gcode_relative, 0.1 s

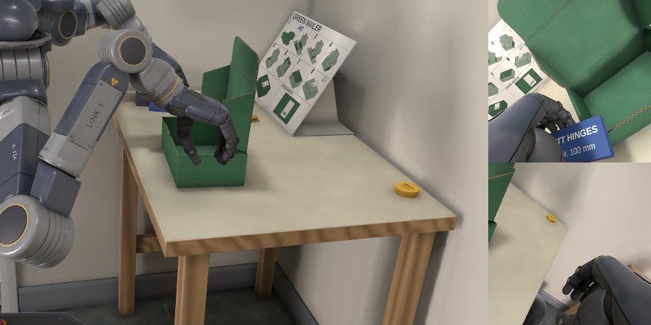R 411 -274 972, 17 3 -98, 97 15 17, 25, tips 15 27 124, 21 66 125, 4 66 125, -13 67 122, -28 69 109. L 349 184 919, 0 1 -100, -99 -11 0, 49, tips 15 -12 125, 21 -73 125, 4 -78 125, -12 -83 122, -28 -90 109. Base. Camera 292 -1249 1389, 17 90 -40, 99 -14 9

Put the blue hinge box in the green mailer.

T1 G91 G1 X0.0 Y-0.4 Z-0.1
T2 G91 G1 X3.0 Y-23.1 Z-0.6 A0.0 B0.1 C0.2 S34.0
